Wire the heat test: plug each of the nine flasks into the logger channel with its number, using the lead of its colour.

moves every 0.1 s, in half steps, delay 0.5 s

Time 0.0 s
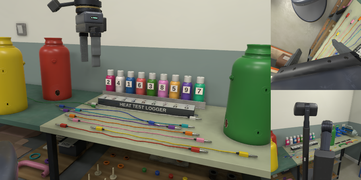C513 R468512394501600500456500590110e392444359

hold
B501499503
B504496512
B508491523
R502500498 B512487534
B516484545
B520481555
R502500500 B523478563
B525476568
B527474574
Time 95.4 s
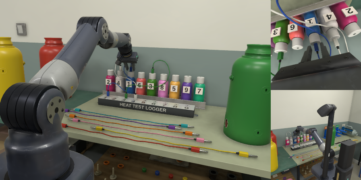C513 R497539561519574564404501528036e461489443

R485452441
R491466459
R495478472
R496490486
hold
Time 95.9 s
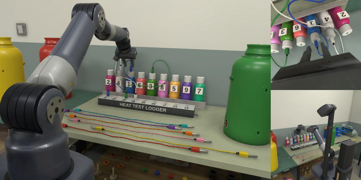C513 R494531552519574565404500528036e459476435

hold
hold
B500499500
B501490500
B501475501
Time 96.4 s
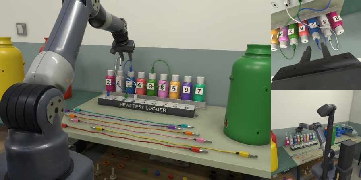C513 R491523543519574564404500528036e456467425

B502461501
B503456501
B503460501
R498500498 B502474500
B500490500
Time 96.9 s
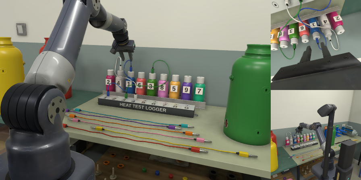C513 R493523542519574564404501528036e458467425

hold
hold
hold
hold
hold
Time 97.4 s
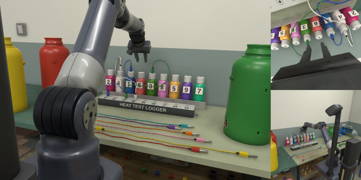C513 R512523537518574564404500528036e476467420

hold
R508498485498502500500
R516500466496502499500
R531502438489500493500
R546506416482498484500
R554510403475494475500
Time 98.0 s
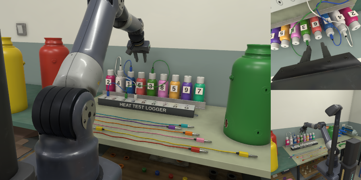C513 R511524537519574564404500528036e476467420

R554514401470488468500
R556518400465482464500
R554522403461480465500
R553524407460480467500
R551526411458480467500
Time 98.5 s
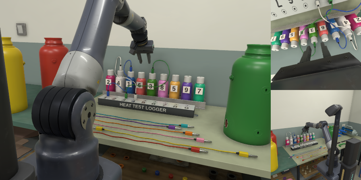C513 R517525525523578558404508527036e477462413

R546530416456478467500
R544534420454478469500
R541536426452478474500
R538540433453476476500
R535542439451476478500
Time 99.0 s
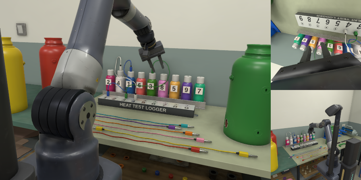C513 R532530499541583537410543504036e477456403

R533544443451476480500
R530546450449474482500
R526548452450474484500
R523550459450474486500
R521552461450474486500
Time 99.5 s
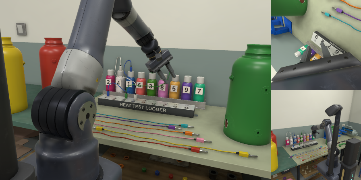C513 R543540478558580512428558463036e478456403

R520552467452474488500
R517554472453476492500
R515554476459480495500
R511556476465484496500
R510552481476492499500
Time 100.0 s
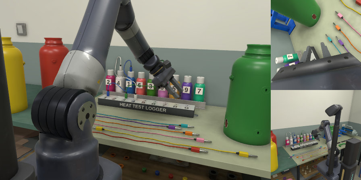C513 R551553465570570492450541423036e482461410

R508544485486498502500
R505532489494500503500
R503518492
R501508496498502500500
R500502498
